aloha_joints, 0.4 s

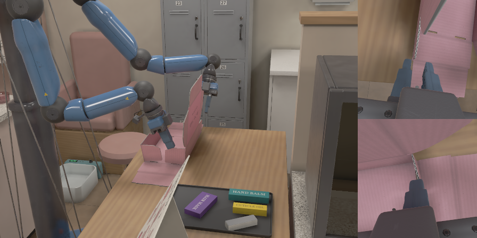R joints -18 1 105 -7 -83 18, 507 -103 83, 39 0 -92, 0 -100 0, 0. L joints 15 30 62 30 -106 -101, 572 235 97, -11 -53 -84, -99 5 10, 21. Torso joints 818. Base. Camera 857 -1396 730, -22 90 -38, 97 22 -3
[0.257, 0.530, 1.085, 0.525, -1.856, -1.756, 0.22, -0.319, 0.010, 1.828, -0.127, -1.453, 0.314, 0.00, 0.818, 0.000, 0.000, 0.000]

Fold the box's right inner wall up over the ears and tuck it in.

[0.247, 0.530, 1.058, 0.517, -1.823, -1.762, 0.22, -0.318, 0.016, 1.808, -0.124, -1.442, 0.314, 0.00, 0.818, 0.000, 0.000, 0.000]
